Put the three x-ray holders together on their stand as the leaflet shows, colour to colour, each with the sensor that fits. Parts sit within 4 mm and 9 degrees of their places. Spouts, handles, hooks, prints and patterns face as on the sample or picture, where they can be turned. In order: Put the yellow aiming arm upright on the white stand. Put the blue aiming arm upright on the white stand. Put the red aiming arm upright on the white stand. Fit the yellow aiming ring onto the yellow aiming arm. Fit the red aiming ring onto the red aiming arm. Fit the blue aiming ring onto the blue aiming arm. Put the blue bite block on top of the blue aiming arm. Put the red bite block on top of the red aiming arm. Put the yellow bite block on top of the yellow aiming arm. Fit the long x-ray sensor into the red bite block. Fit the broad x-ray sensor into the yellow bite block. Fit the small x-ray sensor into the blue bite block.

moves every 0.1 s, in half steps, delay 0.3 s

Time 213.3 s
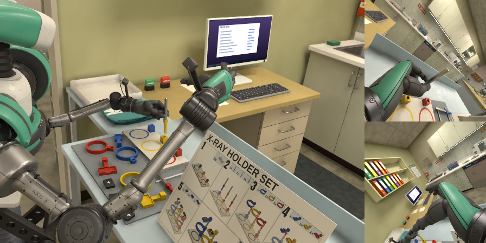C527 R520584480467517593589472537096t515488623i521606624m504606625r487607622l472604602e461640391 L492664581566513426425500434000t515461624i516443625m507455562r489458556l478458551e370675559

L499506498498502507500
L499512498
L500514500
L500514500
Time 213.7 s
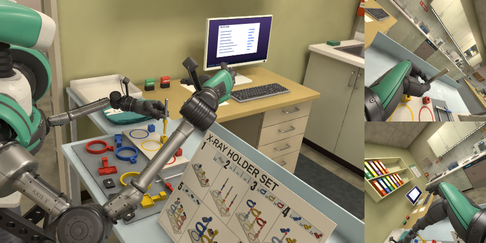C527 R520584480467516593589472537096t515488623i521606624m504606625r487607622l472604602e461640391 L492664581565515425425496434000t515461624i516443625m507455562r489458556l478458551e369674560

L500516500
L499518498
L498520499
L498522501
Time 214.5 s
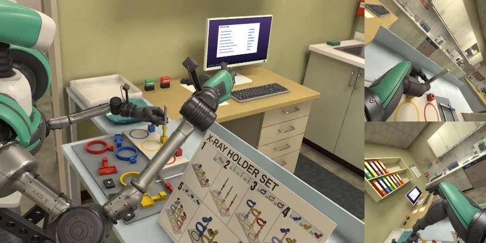C527 R520584480467517593589472537096t515488623i521606624m504606625r487607622l472604602e461640391 L492672581565515425425496434000t515461624i516443625m507455562r489458556l478458551e370675558

hold
hold
hold
Lt501494498i501505498
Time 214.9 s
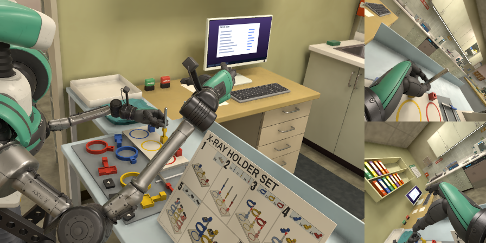C527 R520584480467517593589472537096t515488623i521606624m504606625r487607622l472604602e461640391 L492674581565514425425496434000t515461624i516443625m507455562r490457556l478458551e371676557

Lt500499500i500501500
Lt500501500i500499500
L496498501t500502500i500499500
L487492512t500502500i499498500
L475484523t500502500i499497500
L459478516502500501500t500507500i499493500m500501504r500502503l501501503
L448478493505502503500t500507500i499495500r500503504l500501503
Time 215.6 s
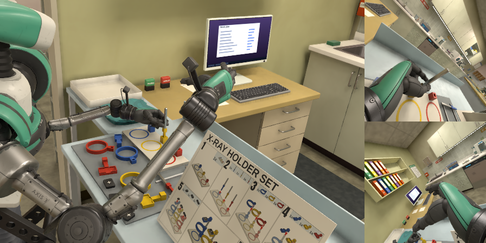C527 R520584480467516593589472537096t515488623i521606624m504606625r487607622l472604602e461640391 L492674581565515425425496434001t515464624i516441625m507455562r490457556l478458551e370676557

L447476457510506508500i500497500m500501508r500502506l501502506
L457476427517508510500t500503500i500499500m500500505l500501504
L479480408522510513500m500499504l500500503
L502486402525510514500m500500502r500500502l500500502
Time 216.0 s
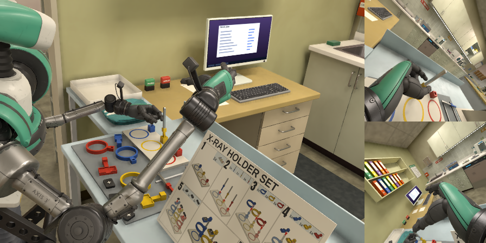C527 R520584480467517593589472537096t515488623i521606624m504606625r487607622l472604602e461640391 L484670583564517425425496435009t515469624i515435625m507456565r490459559l478459553e364674558

L523492404525510514500m500500502r500500502
L539496408525512514500m500500502r500500502
L551500413525512516500r500500502l501500501
L556506418527510515500m499500502e574512513
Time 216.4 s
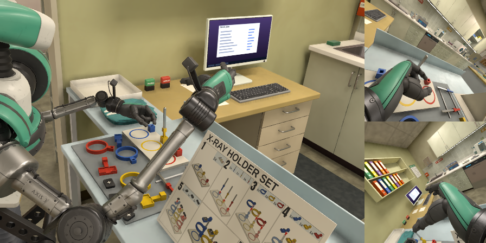C527 R519584480467516593589472537096t515488623i521606624m504606625r487607622l472604602e461640392 L479667565557534425421499439012t515472624i515434625m507456571r490460563l478460557e354671559

L562510423527510515500e586512505
L567512428527510515500l500501501e598510502
L573516432527510513500
L576522436525510514500
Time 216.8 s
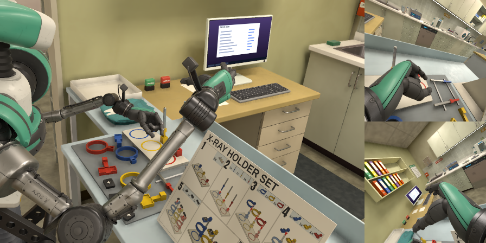C527 R520584480467517593589472537096t515488623i521606624m504606625r487607622l472604602e461640391 L488668547547553429417501445012t515472624i515434625m506456573r490460566l479460559e364672563

L579526439525510514500
L580530445522510513500
L577532454520508511500
L567530465517506508500
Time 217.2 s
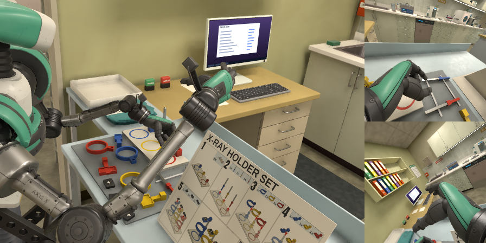C527 R520584480467517593589472537096t515488623i521606624m504606625r487607622l472604602e461640391 L503673533536570438413501451012t515472624i515434625m506456574r490460566l478461560e386673562

L554526477512504505500
L538522486507502504500
L521512494
hold
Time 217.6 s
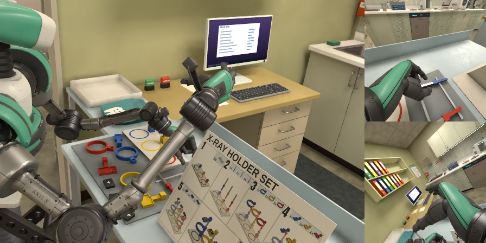C527 R520584480467517593589472537096t515488623i521606624m504606625r487607622l472604602e461640391 L518680524526581447410500456012t515472624i515434625m506456574r490460566l478461560e405670557

hold
hold
L498510501
L498522501
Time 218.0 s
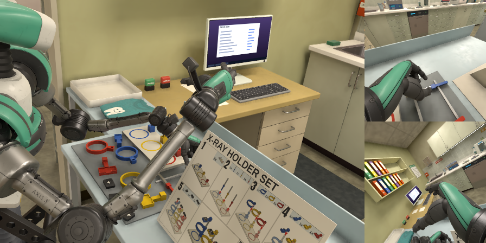C527 R520584480467517593589472537096t515488623i521606624m504606625r487607622l472604602e461640391 L524683522524583450410500457012t515472624i515434625m506456574r490460566l478461560e410669554

L498536501
L500540500499500498500
L500536500
L498528501
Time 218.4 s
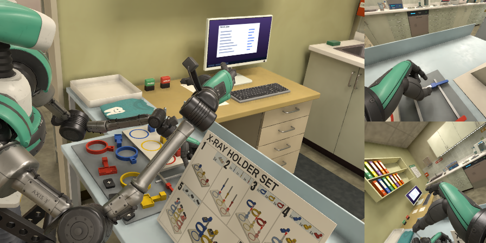C527 R520584480467516593589472537096t515488623i521606624m504606625r487607622l472604602e461640391 L524686522524583449410500457012t515472624i515434625m506456574r490460566l478461560e409669554

L499520502
L500514500
hold
hold
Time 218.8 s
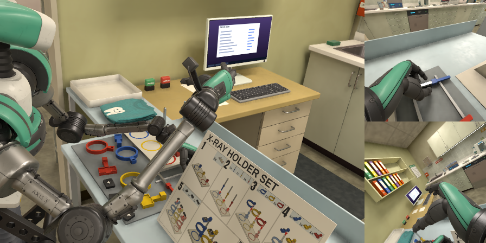C527 R520584480467516593589472537096t515488623i521606624m504606625r487607622l472604602e461640391 L524693522525582449410501457012t515472624i515434625m506456574r490460566l478461560e407671553

hold
Lt500495500i500505500
hold
Lt500495500i500506500
Lt500496500i501506500
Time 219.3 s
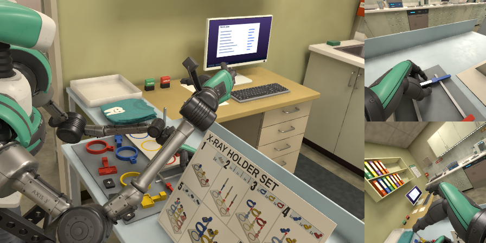C527 R520584480467516593589472537096t515488623i521606624m504606625r487607622l472604602e461640391 L524694522525582449410501457012t515472624i515434625m506456574r490460566l478461560e407671553

Lt500496500i501506500
Lt500496500i501506500
Lt500495500i501506500
Lt500497499i500504498
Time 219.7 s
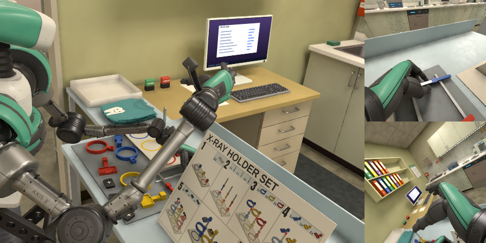C527 R520584480467516593589472537096t515488623i521606624m504606625r487607622l472604602e461640391 L524694522525582449410501457002t515466624i516442626m506456574r490460566l478461560e407671553

Lt501492497i501508496m501500498r500500498l501499498
Lt501488495i502511495m501500497r500500497
Lm500500497l501500497
Li502511496m500500497r500500497l501500497
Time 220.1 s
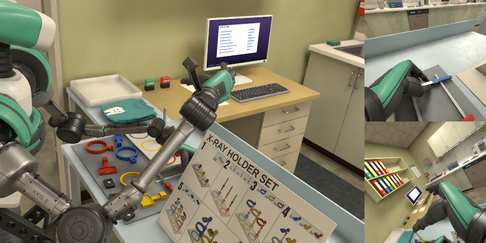C527 R520584480467516593589472537096t515488623i521606624m504606625r487607622l472604602e461640391 L524694522525582449410501457000t515465625i516445626m506456574r490460566l478461560e407671553

Lm500500497r500500497
Lm500500497r500500497l500500498
Lm500500497r500500497l500500498
L498488501
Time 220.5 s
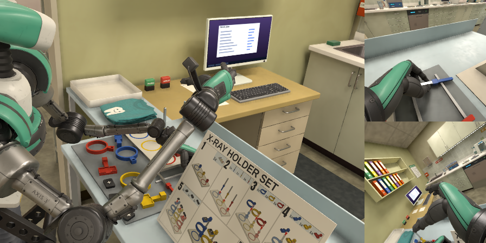C527 R520584480467516593589472537096t515488623i521606624m504606625r487607622l472604602e461640391 L524694522525582449410501457000t515463624i517445625m506456570r490460562l479460556e407671553

L498468501t502489497m500500497r500499497l500499498
L491450507506504498500
L478440512516510498500m500500497l500499498
L465438522526514495500
